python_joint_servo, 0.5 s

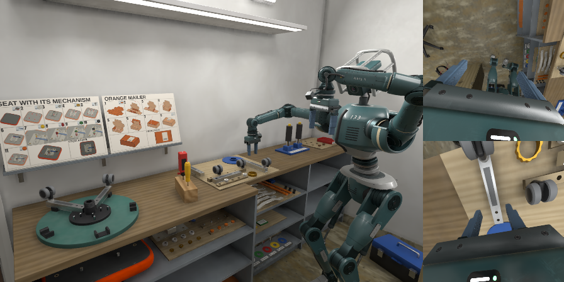R joints 94 80 -106 92 94 -79 -101, 408 -476 890, -3 6 -100, 93 38 -1, 52. L joints 144 39 -120 92 129 -97 44, 431 213 1202, 0 0 -100, 0 -100 0, 110. Torso joints 388. Base. Camera 1118 1078 1408, -25 -93 -25, -97 26 1
right.servo_j([1.635, 1.392, -1.851, 1.606, 1.642, -1.374, -1.762])
right.gripper.move(0.052)
left.servo_j([2.505, 0.677, -2.091, 1.599, 2.260, -1.695, 0.775])
left.gripper.move(0.110)
torso.move(0.388)
base.move(0.000, 0.000, 0.000)

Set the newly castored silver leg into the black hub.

right.servo_j([1.594, 1.354, -1.900, 1.517, 1.593, -1.272, -1.810])
left.servo_j([2.506, 0.676, -2.092, 1.598, 2.261, -1.695, 0.774])
